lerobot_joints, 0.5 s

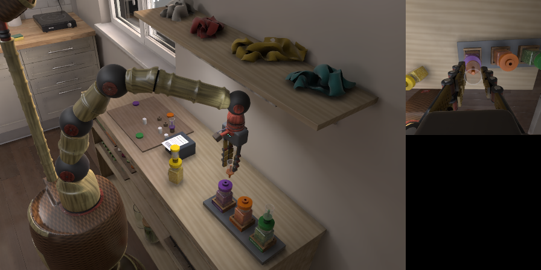R joints 39 15 18 72 1 76 -39, 520 -391 249, 0 1 -100, -1 -100 -1, 31. Torso joints 130. Base. Camera -174 -1080 1112, 50 63 -60, 79 -61 2
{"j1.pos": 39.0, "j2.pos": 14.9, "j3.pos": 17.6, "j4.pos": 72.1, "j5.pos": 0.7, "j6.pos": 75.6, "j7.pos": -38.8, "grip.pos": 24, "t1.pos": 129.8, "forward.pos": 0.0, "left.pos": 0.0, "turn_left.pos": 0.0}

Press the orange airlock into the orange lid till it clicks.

{"j1.pos": 45.7, "j2.pos": 23.5, "j3.pos": 14.6, "j4.pos": 62.9, "j5.pos": 0.3, "j6.pos": 78.6, "j7.pos": -45.4, "grip.pos": 17, "t1.pos": 129.7, "forward.pos": 0.1, "left.pos": -0.1, "turn_left.pos": 0.0}
